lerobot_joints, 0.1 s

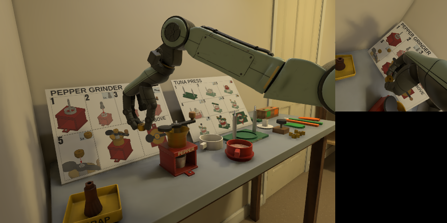R joints -28 3 116 -1 -81 2, 515 249 1015, 1 0 -100, 90 44 1, 18, tips 20 35 149, 31 73 150, 8 71 150, -14 50 68. Torso joints 804. Camera 40 459 1152, 83 -53 -20, -55 -84 -5
{"j1.pos": -28.1, "j2.pos": 2.9, "j3.pos": 115.8, "j4.pos": -1.5, "j5.pos": -81.3, "j6.pos": 1.7, "grip.pos": 15, "thumb_x.pos": 19.6, "thumb_y.pos": 35.1, "thumb_z.pos": 148.6, "index_x.pos": 30.6, "index_y.pos": 73.2, "index_z.pos": 149.8, "middle_x.pos": 8.3, "middle_y.pos": 70.8, "middle_z.pos": 150.0, "ring_x.pos": -13.7, "ring_y.pos": 50.1, "ring_z.pos": 68.3, "t1.pos": 804.0}

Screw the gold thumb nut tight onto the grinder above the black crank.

{"j1.pos": -22.4, "j2.pos": 1.7, "j3.pos": 123.1, "j4.pos": 4.5, "j5.pos": -88.1, "j6.pos": -6.3, "grip.pos": 2, "thumb_x.pos": 20.5, "thumb_y.pos": 50.5, "thumb_z.pos": 144.6, "index_x.pos": 29.2, "index_y.pos": 65.7, "index_z.pos": 147.5, "middle_x.pos": 7.4, "middle_y.pos": 62.7, "middle_z.pos": 146.9, "ring_x.pos": -13.7, "ring_y.pos": 50.1, "ring_z.pos": 68.4, "t1.pos": 804.0}
